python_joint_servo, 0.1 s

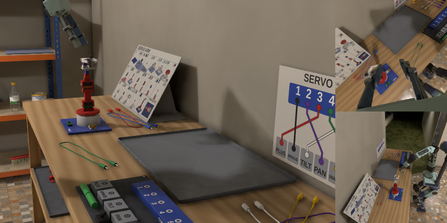R joints -48 8 -2 86 -30 80 -98, 453 240 381, 43 -27 -86, -53 -85 0, 60. Torso joints 288. Base. Camera 91 -1402 540, 39 88 -25, 91 -40 1
arm.servo_j([-0.839, 0.143, -0.035, 1.503, -0.526, 1.400, -1.712])
arm.gripper.move(0.060)
torso.move(0.288)
base.move(0.000, 0.000, 0.000)

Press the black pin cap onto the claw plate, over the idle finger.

arm.servo_j([-0.809, 0.101, -0.043, 1.554, -0.476, 1.387, -1.752])
